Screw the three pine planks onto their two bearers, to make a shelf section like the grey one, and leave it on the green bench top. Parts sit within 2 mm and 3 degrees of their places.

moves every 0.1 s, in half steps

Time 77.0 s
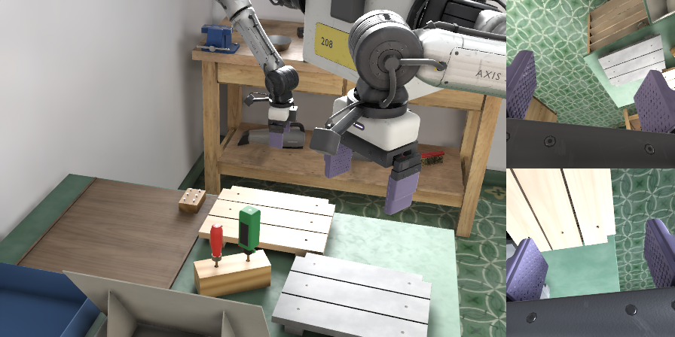C530 R524706661500600500524500597092e482597691 L539599418500600500440500580094e619568426

R500462500e500462500 L500462500e500462500
R500462500e500462500 L500462500e500462500
R500464500e500464500 L500464500e500462500
R500470500e504468500 L500470500e500464500
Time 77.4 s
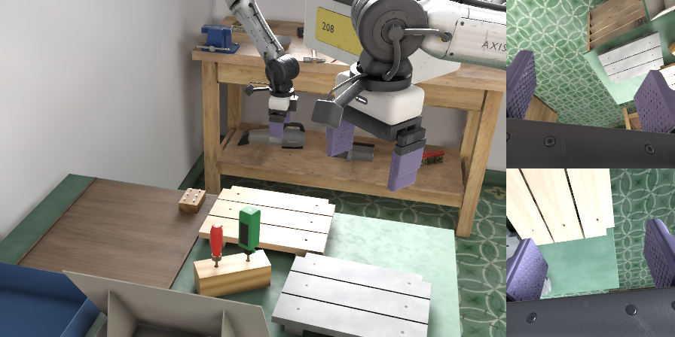C530 R524698661500600500524500597092e482589691 L539591418500600500440500580094e619560426

R500478500e508474503 L500478500e502470499
L500490500e500482500
hold
L500498500
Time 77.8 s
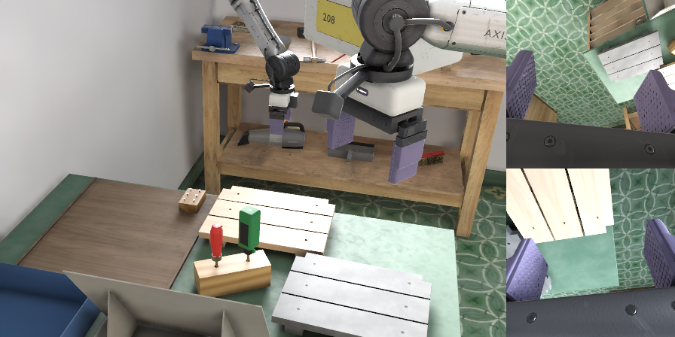C530 R524696661500600500524500597092e483586692 L539590418500600500440500580094e619556426

hold
hold
R500498480500492500473
R499500456500484500500
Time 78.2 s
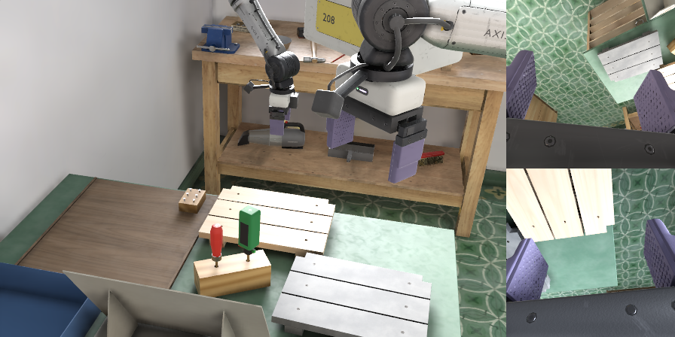C530 R524696658500600500520500598092e483586692 L538589419500600500440500580094e619556426

R501502431500476500500
R501502416500470500500
R499500408498466501500
R500500405498466501500
